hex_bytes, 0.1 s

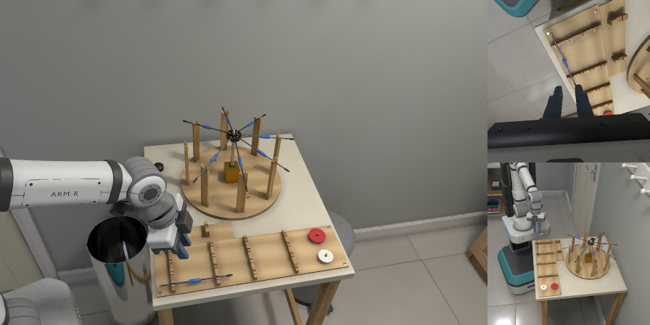R -80 729 501, 29 96 7, 7 -9 99, 20. Camera 880, 4 69 73, 100 -6 0

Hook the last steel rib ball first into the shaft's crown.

8557E990D7F57B472DD23
